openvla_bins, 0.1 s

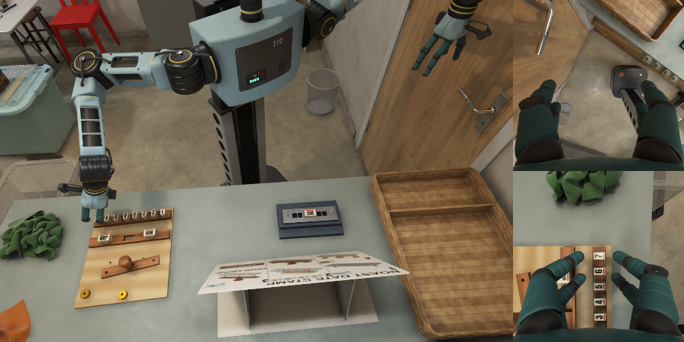R -495 125 908, -37 59 72, -10 -79 60, 38, tips 19 -27 131, 19 27 131, -19 27 131, -19 -28 131. L 528 -323 862, 4 60 80, -84 46 -30, 112, tips 19 66 131, 19 -66 131, -19 -66 131, -19 66 131. Base. Camera 863, -5 -60 -80

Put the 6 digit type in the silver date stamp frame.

128 128 128 128 128 128 86 128 128 128 128 128 128 128 128 128 128 128 128 128 128 128 128 128 128 255 128 128 128 128 128 128 128 128 128 128 128 128 128 128 128
